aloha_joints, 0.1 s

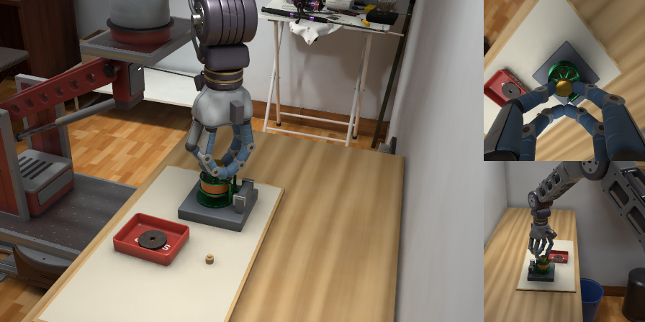R joints 50 51 80 0 50 -100, 694 -506 106, 0 1 -100, 63 77 0, 20, tips 18 -18 147, 18 18 146, -18 5 142, -18 -6 142. Torso joints 450. Base. Camera 964 -1209 561, -27 82 -51, 94 34 4
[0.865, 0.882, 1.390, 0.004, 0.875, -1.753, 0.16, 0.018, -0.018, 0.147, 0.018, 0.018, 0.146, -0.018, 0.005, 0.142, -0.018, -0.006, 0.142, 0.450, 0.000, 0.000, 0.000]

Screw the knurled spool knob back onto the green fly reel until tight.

[0.877, 0.879, 1.393, 0.001, 0.874, -1.300, 0.04, 0.018, 0.012, 0.131, 0.018, -0.021, 0.123, -0.018, -0.021, 0.124, -0.018, 0.020, 0.125, 0.450, 0.000, 0.000, 0.000]
